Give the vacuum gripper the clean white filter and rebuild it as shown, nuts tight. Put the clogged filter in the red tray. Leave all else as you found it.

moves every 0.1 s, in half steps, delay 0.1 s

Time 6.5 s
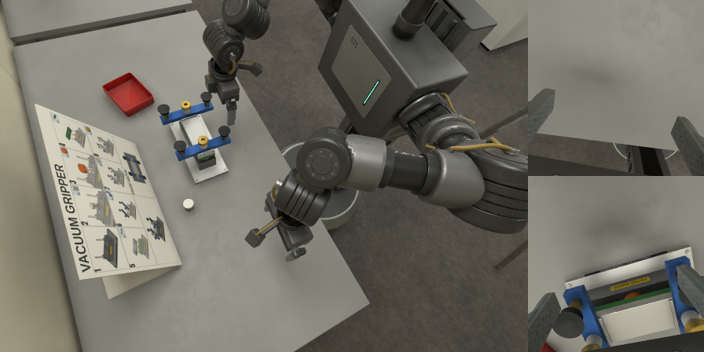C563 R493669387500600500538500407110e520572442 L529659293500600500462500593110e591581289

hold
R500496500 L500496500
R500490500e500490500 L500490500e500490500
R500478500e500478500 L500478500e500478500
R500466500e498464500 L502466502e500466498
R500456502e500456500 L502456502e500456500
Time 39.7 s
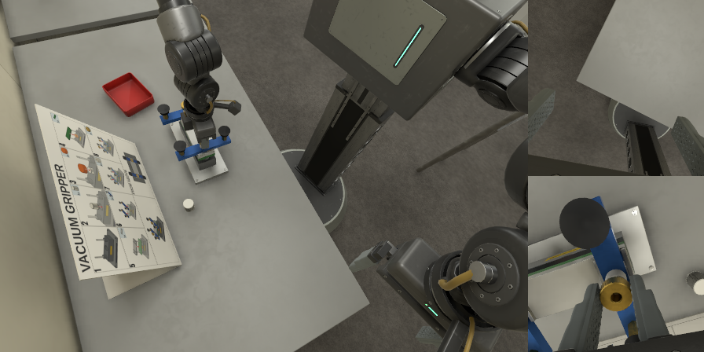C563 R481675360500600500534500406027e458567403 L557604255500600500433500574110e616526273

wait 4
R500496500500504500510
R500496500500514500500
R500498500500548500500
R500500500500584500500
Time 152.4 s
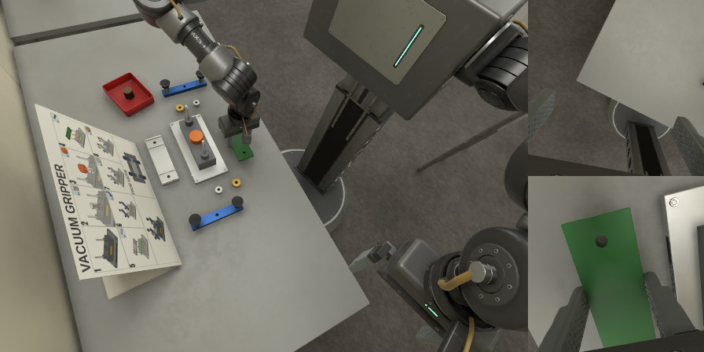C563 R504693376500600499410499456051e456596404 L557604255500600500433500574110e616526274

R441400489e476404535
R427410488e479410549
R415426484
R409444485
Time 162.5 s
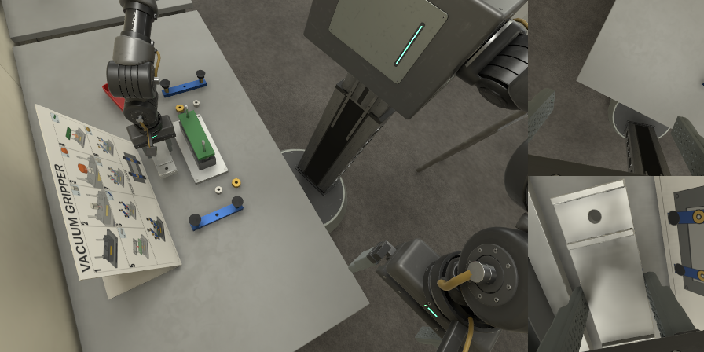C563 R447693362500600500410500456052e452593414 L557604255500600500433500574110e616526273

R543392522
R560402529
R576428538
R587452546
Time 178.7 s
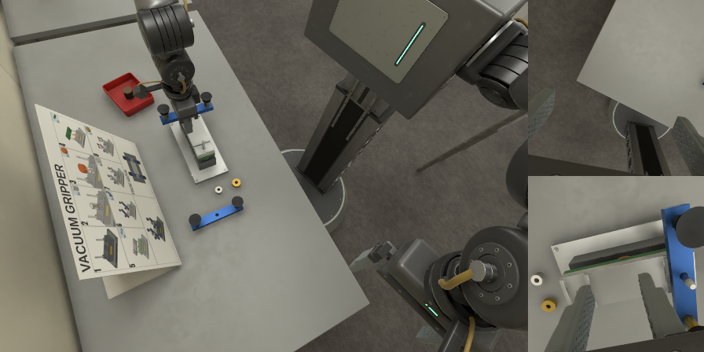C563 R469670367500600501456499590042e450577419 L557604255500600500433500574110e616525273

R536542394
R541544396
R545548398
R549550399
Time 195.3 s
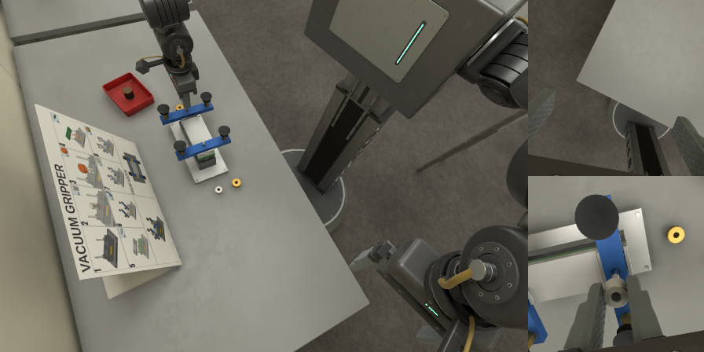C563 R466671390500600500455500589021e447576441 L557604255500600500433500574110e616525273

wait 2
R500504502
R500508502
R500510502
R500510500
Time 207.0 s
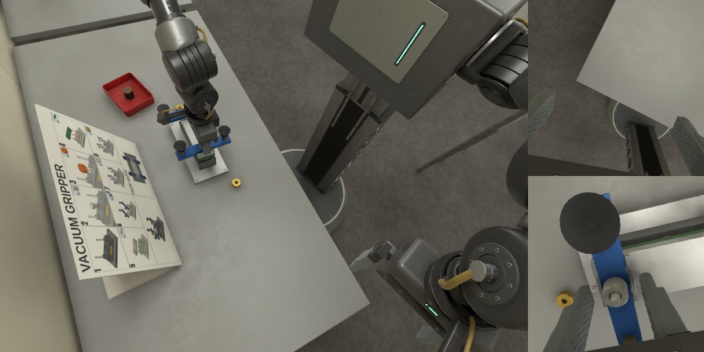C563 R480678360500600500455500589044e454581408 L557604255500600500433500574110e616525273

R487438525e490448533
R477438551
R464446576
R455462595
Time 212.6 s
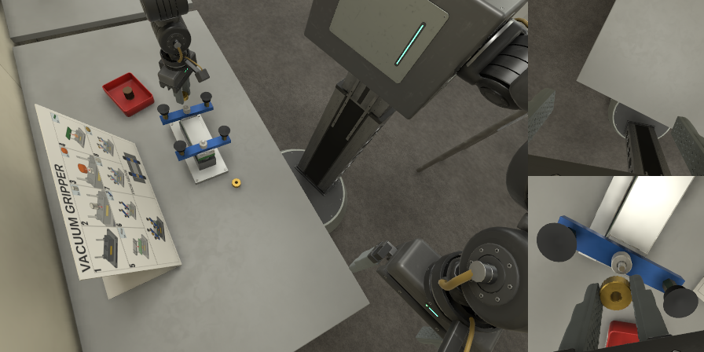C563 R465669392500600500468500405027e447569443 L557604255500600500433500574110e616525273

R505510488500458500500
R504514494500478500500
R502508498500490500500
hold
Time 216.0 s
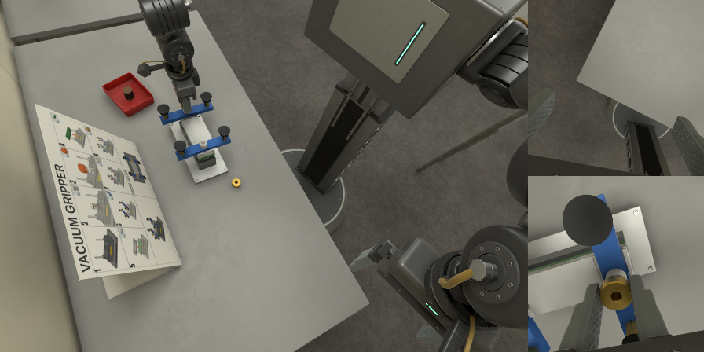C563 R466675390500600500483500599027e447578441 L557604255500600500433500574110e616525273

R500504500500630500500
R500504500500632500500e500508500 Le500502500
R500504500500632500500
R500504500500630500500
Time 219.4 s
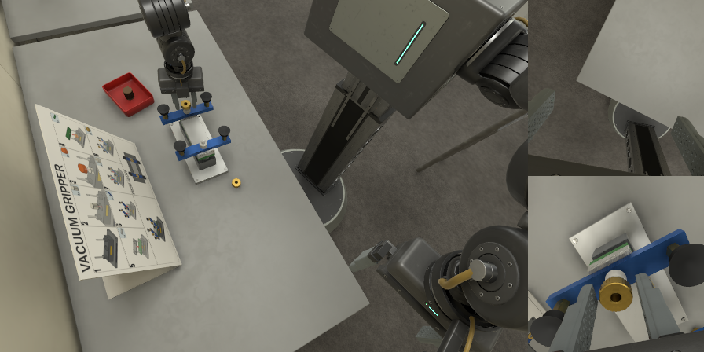C563 R466675390500600500592500539038e447578440 L557604255500600500433500574110e616525273

R500500500500366500500
R500500500500366500500
R500500500500366500500
R500498500500366500500
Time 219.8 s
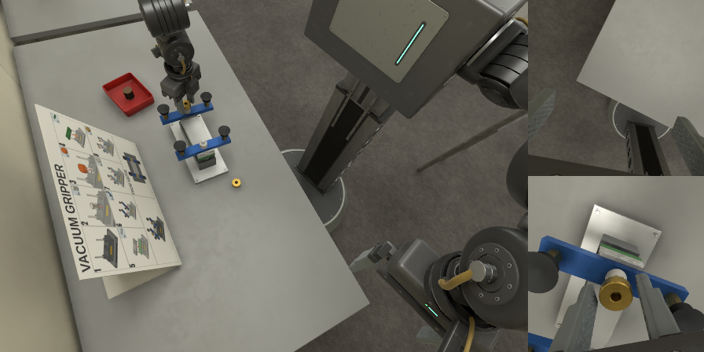C563 R466675390500600500528500596038e447578440 L557604255500600500433500574110e616525273

R500498500500366500500e502490494
R500500500500366500500
R500500500500366500500e502486492
R500500500500366500500
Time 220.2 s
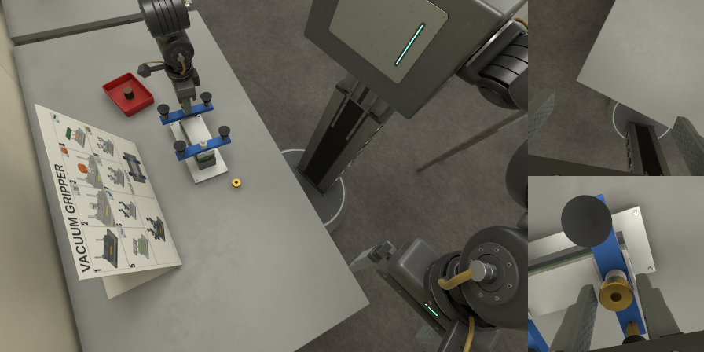C563 R466675390500600500453500588038e447577439 L557604255500600500433500574110e616526273

R500498500498368500500
R500500500500366500500e500488498
R500498502500368500500
R500500500500366500500
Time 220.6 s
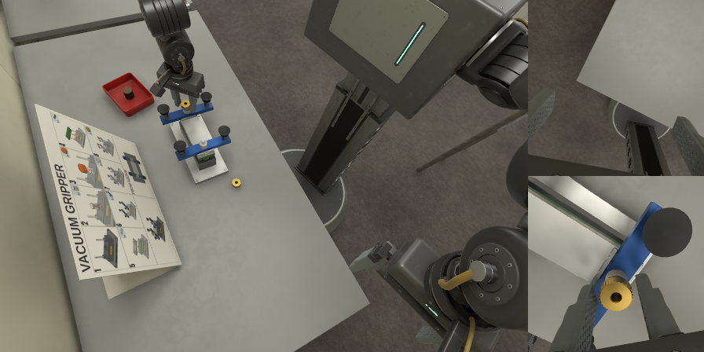C563 R466675390500600500402500520038e447575439 L557604255500600500433500574110e616526273

R502500500500368500500e500490500
R500500500500368500500
R500498500500366500500
R500498502500368500500
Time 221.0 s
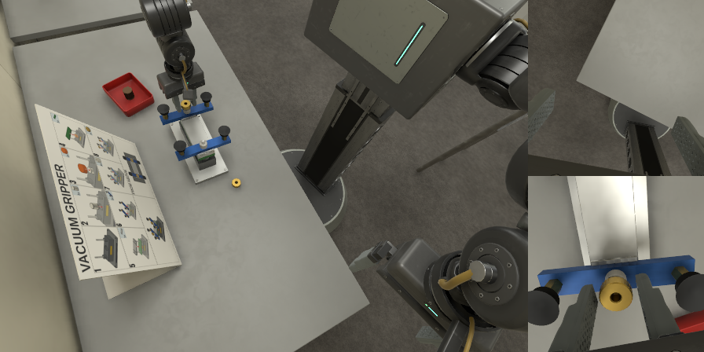C563 R466675390500600500423500437038e447573438 L557604255500600500433500574110e616526273

R500498500500366500500
R500500500500376500500
R502500500500414500500
hold
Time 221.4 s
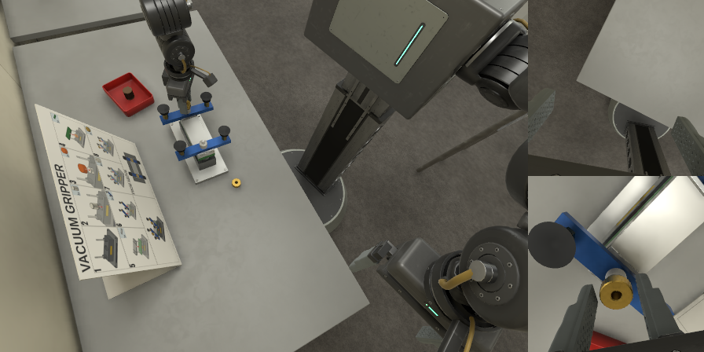C563 R466675390500600500498500400038e447572438 L557604255500600500433500574110e616526273

R500500500
R500500500502500500500
R500500500
hold
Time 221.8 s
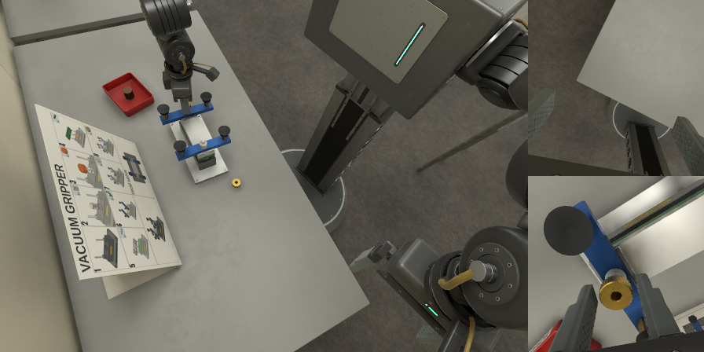C563 R466675390500600500515500401038e447572437 L557604255500600500433500574110e616526273

R500500500500502500480
R500500500500504500500
R500500500498530500500
R500500500498572500500
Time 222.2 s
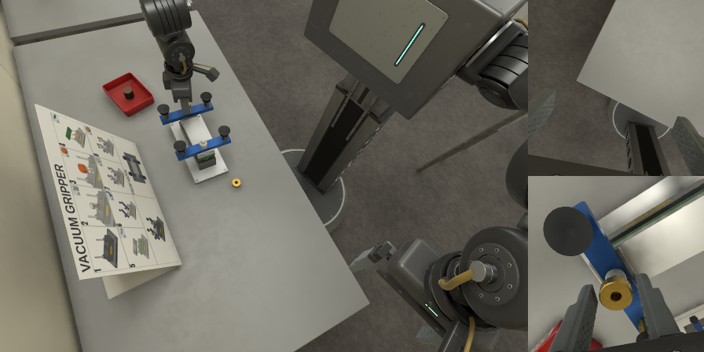C563 R466675390500600500514501401032e447572437 L557604255500600500433500574110e616526273

R500500500500610500500e498504504
R500500500500628500500
R500500500500632500500
R500500500500632500500
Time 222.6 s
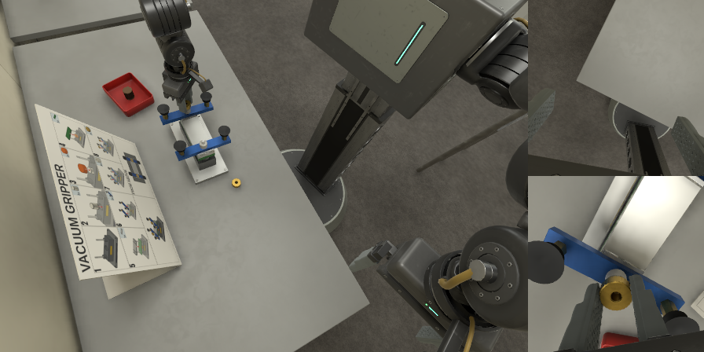C563 R466675390500600500455500411026e447573437 L557604255500600500433500574110e616525273

R500500500500634500500e498506506
R500500500500634500500
R500500500500634500500
R500500500500632500500
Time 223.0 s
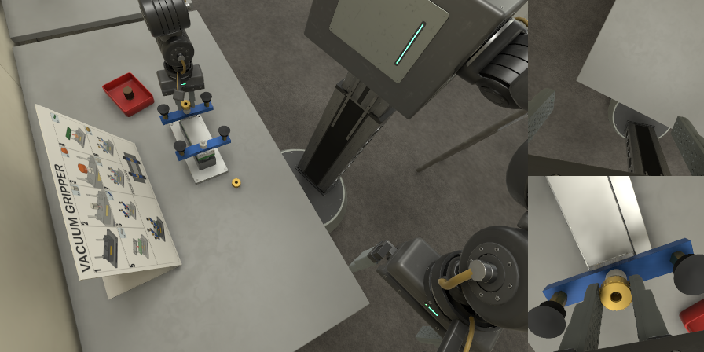C563 R466675390500600500402500478026e447575439 L557604255500600500433500574110e616525273

R500500500500632500500e500504502
R500500500500634500500
R500500500500634500500
R500500500500632500500
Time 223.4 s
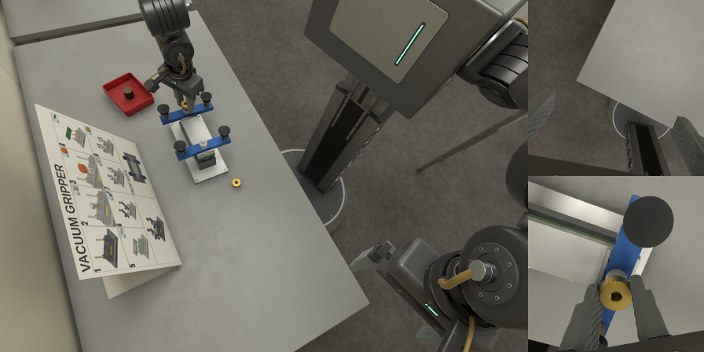C563 R466675390500600500421500561026e447576440 L557604255500600500433500574110e616526273

R500500500500632500500
R500500500500634500500e500508502
R500500500500634500500
R500500500502632500500
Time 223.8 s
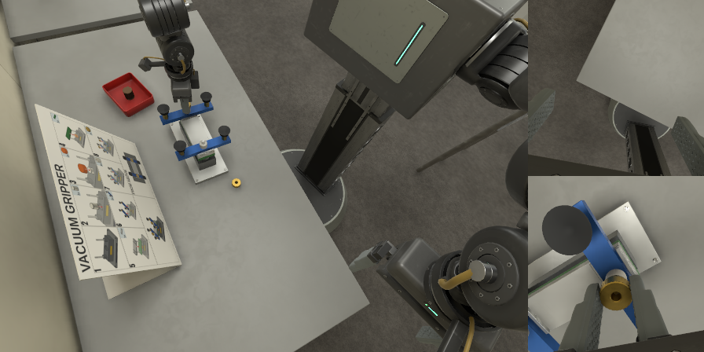C563 R466675390500600500497500600026e446579441 L557604255500600500433500574110e616526273

R500500500500634500500e500506502
R500500500500634500500
R500500500500632500500
R500500500500632500500
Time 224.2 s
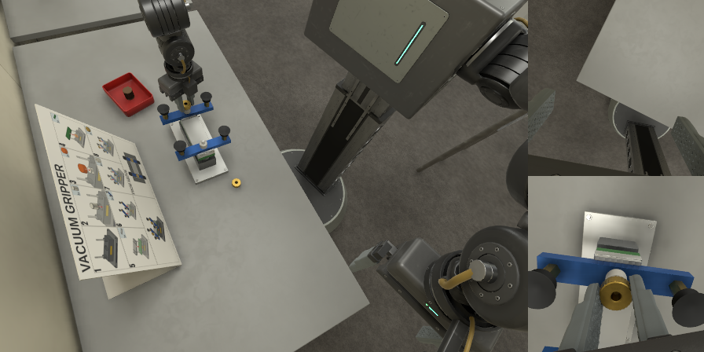C563 R466675390500600500582500557026e446581441 L557604255500600500433500574110e616525273

R500500500500634500500e498508502
R500500500500634500500
R500500500500632500500
R500500500500634500500e498504500
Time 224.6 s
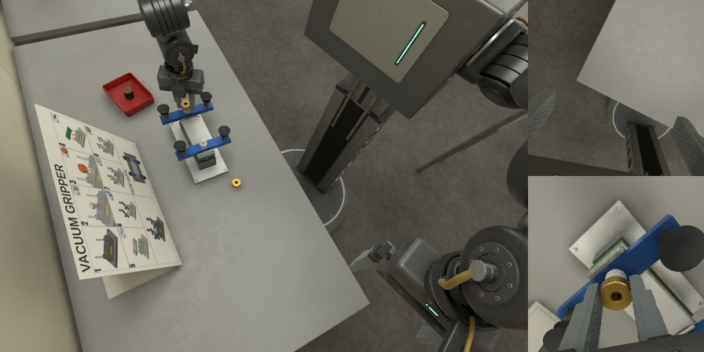C563 R466675390500600500596500473026e446583442 L557604255500600500433500574110e616525273

R500500500500606500500
R500500500500560500500
R500500500500520500500
hold
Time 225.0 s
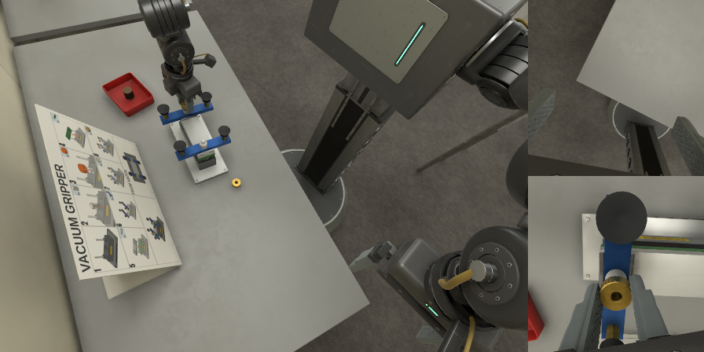C563 R466675390500600500565500424026e446583442 L557604255500600500433500574110e616526273

hold
R500500500500498500511
R500500500500488500500
R500500500500448500500
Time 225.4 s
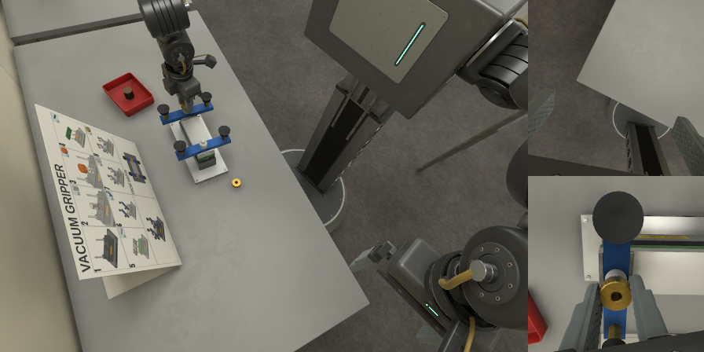C563 R466675390500600500565500424026e446583442 L557604255500600500433500574110e616526273

R500500500500406500500
R500498500500378500500e500492498
R500498500500372500500
R500500500500368500500e500488496
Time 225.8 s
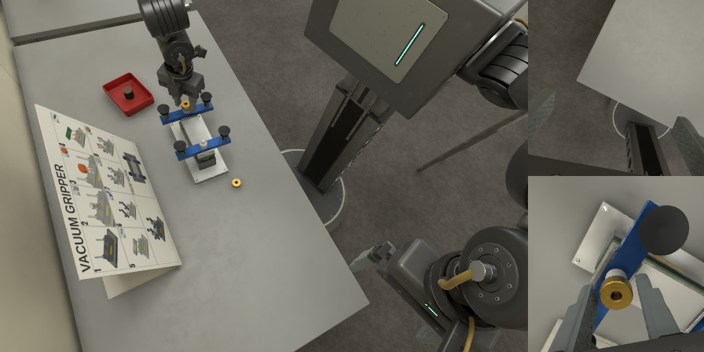C563 R466675390500600500597500476037e446583442 L557604255500600500433500574110e616526273

R500500500500366500500
R500500500500366500500
R500500500500368500500e500492498
R500500500500366500500
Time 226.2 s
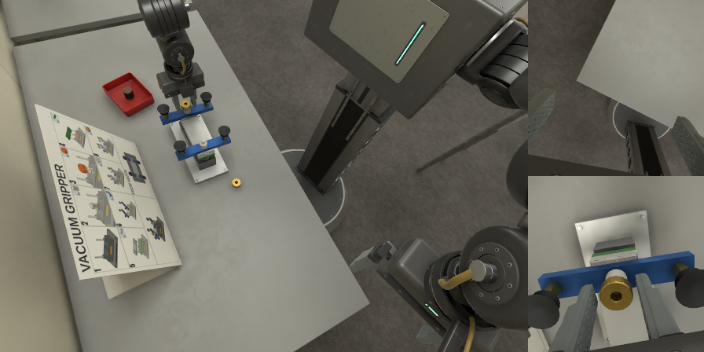C563 R466675390500600500574500567037e446581441 L557604255500600500433500574110e616526273

R500500500500366500500
R500498500500368500500e500486496
R500498500500368500500
R500498500500366500500
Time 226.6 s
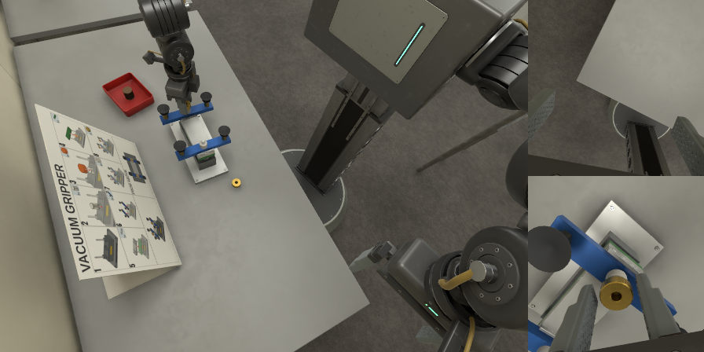C563 R466675390500600500495500600037e447578440 L557604255500600500433500574110e616525273

R502502500500366500500
R500500500500368500500e500488498
R500500502500368500500
R500498502500366500500
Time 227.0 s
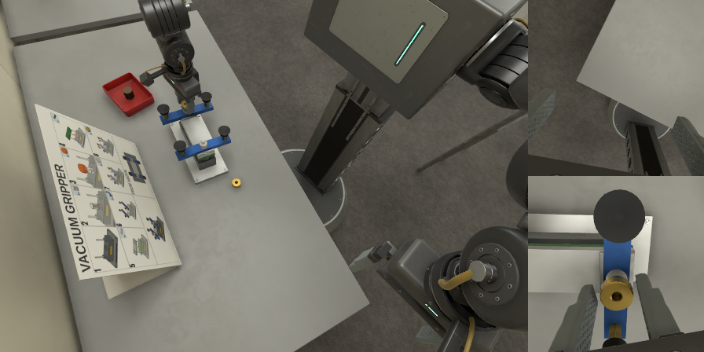C563 R466675390500600500427500568037e447578440 L557604255500600500433500574110e616526273

R502500500500366500500e500486496
R500500500500368500500
R500500500500366500500
R500500500500368498500
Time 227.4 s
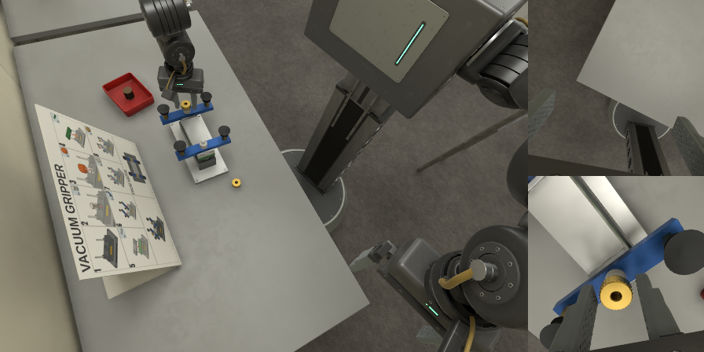C563 R466675390500600500403500476037e447575438 L557604255500600500433500574110e616525273

R500500500500368498500e502492496
R500500500500368500500
R500500500500366500500
R500498500500366500500e502486494
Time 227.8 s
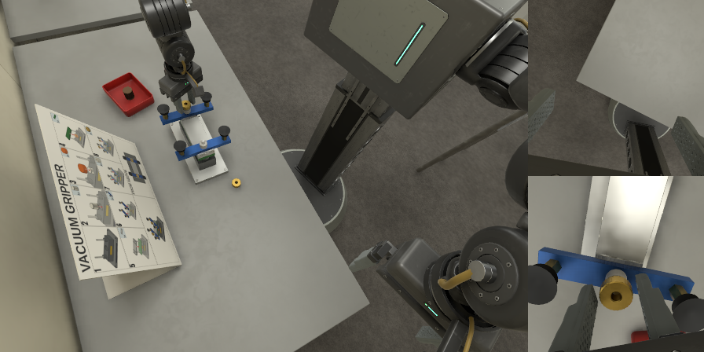C563 R466675390500600500447500415037e447574438 L557604255500600500433500574110e616526273

R500498500500374500500
R500500500500416500500
R500500500500462500500
R500500500500492500500
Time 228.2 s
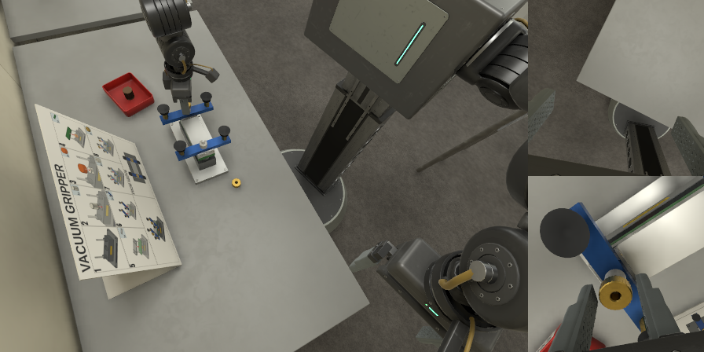C563 R466675390500600500514500401037e447572437 L557604255500600500433500574110e616526273

hold
hold
R500500502500504500480
R500500502500514500500
R500500500500550500500
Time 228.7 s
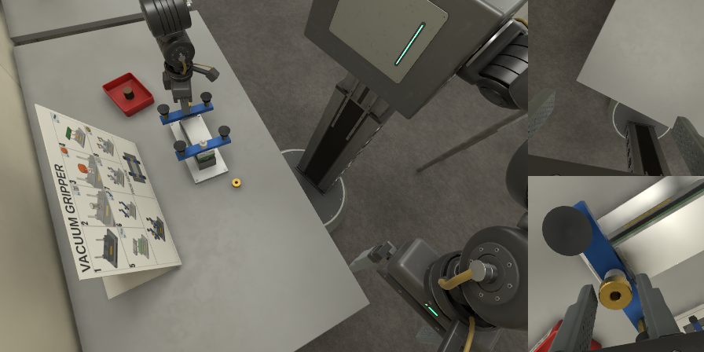C563 R466675390500600500514500401035e447572437 L557604255500600500433500574110e616526273

R500500500500592500500
R500500500500622500500e498504504
R500500500500632500500
R500500500500632500500
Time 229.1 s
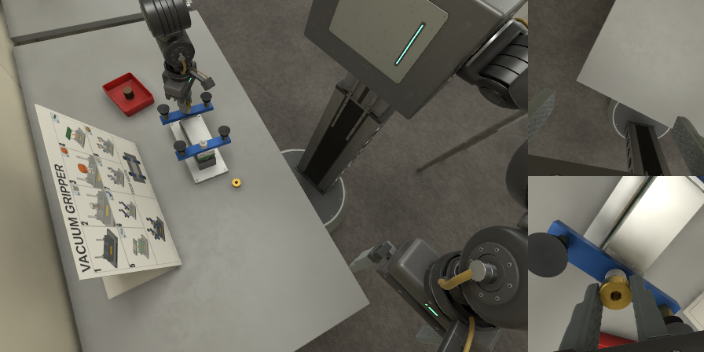C563 R466675390500600500464500407027e447573438 L557604255500600500433500574110e616526273

R500500500500634500500
R500500500500632500500e498506506
R500500500500632500500
R500500500500634500500
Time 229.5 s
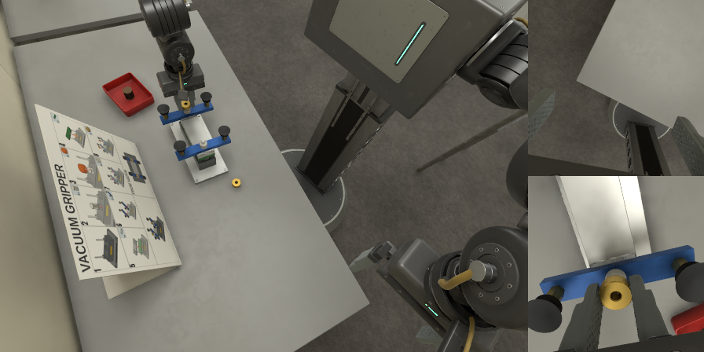C563 R466675390500600500406500467027e447575439 L557604255500600500433500574110e616525273

R500500500500634500500
R500500500500632500500e500508502
R500500500500632500500
R500500500500634500500
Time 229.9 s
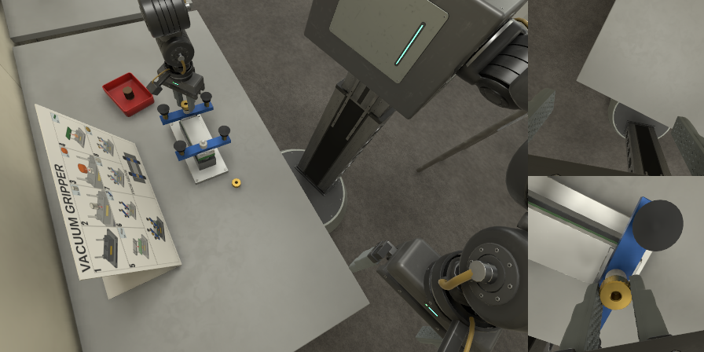C563 R466675390500600500421500561027e447577440 L557604255500600500433500574110e616526273

R500500500500634500500e500506502
R500500500500634500500
R500500500500634500500
R500500500500634500500
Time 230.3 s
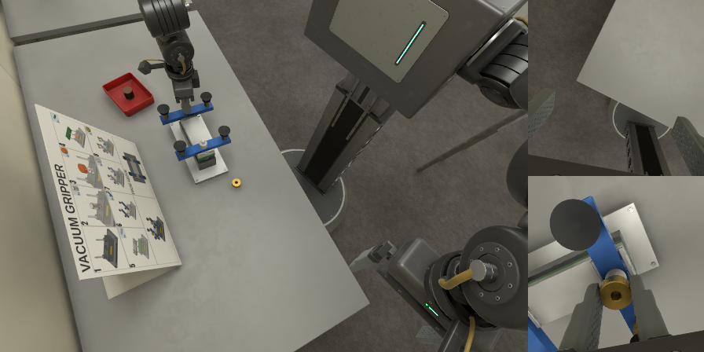C563 R466675390500600500486500599027e447578440 L557604255500600500433500574110e616525273

R500500500500634500500e500508502 Le500500502
R500500500500632500500
R500500500502632500500
R500500500502634500500
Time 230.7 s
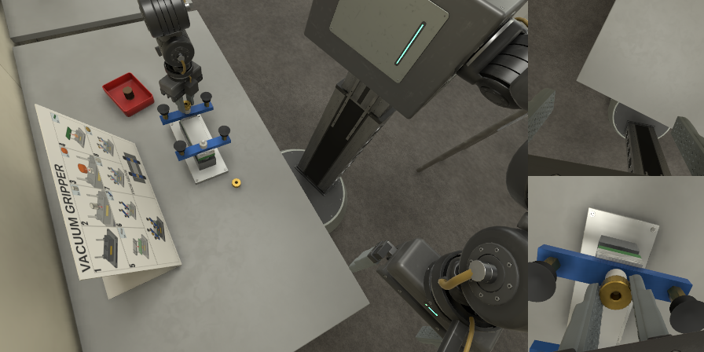C563 R466675390500600500575500566027e446581441 L557604255500600500433500574110e616525273

R500500500500632500500e498508502
R500500500500632500500
R500500500500632500500
R500500500500636500500e498506502
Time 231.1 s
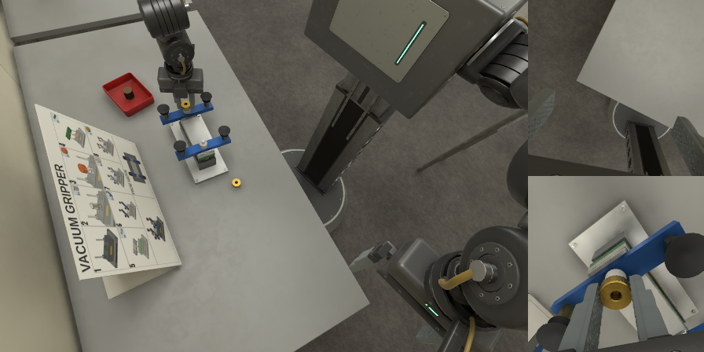C563 R466675390500600500599500484027e446583442 L557604255500600500433500574110e616525273

R500500500500626500500
R500500500500584500500
R500500500500538500500
hold
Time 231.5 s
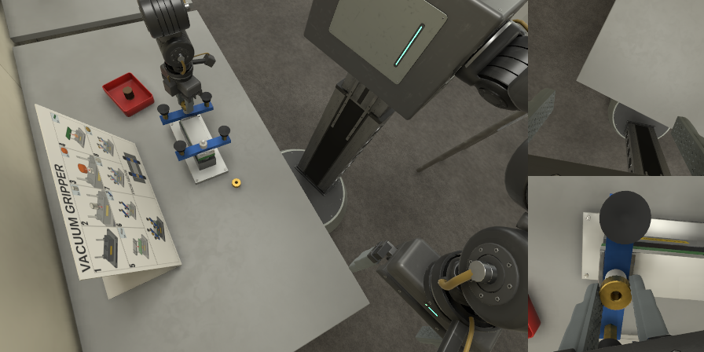C563 R466676390500600500567500426027e446584442 L557604255500600500433500574110e616526274

hold
R500500500500498500511
R500500500500488500500
R500500500500448500500
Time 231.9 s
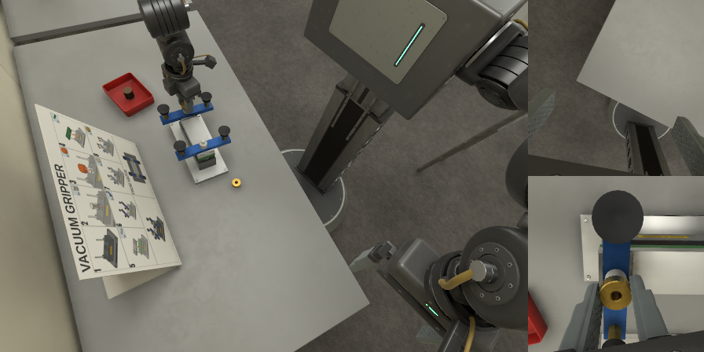C563 R466676390500600500565500424028e446584442 L557604255500600500433500574110e616526274

R500500500500406500500e500490496
R500500500500378500500
R500498502500372500500
R502500500500368500500
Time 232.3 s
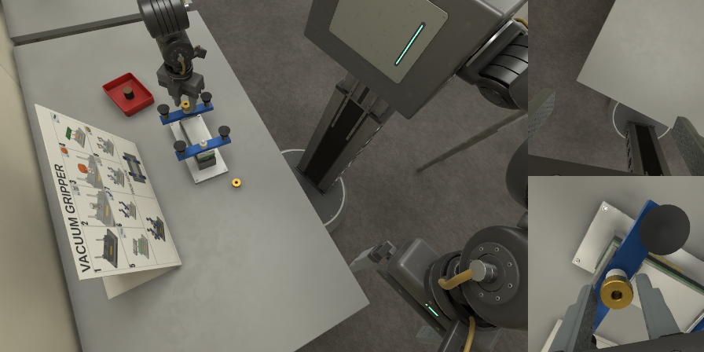C563 R466676390500600500599500485038e446582442 L557604255500600500433500574110e616525273

R502500500500366500500e498488498
R500500500500366500500
R500498500500366500500
R500500500500368500500e500488496
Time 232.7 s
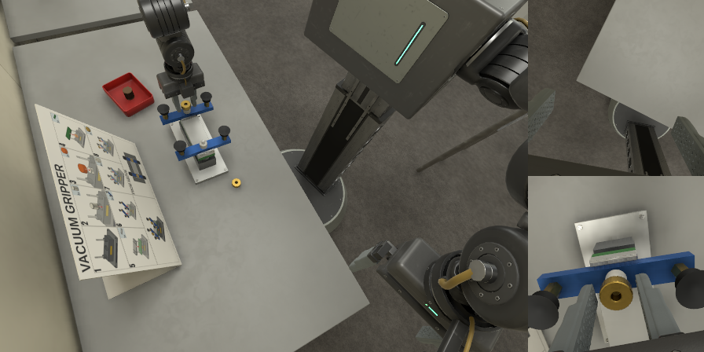C563 R466676390500600500580500559038e446581441 L557604255500600500433500574110e616525273

R500500500500368500500
R500500502500366500500
R500500500500368500500
R500500500500368500500e500488496
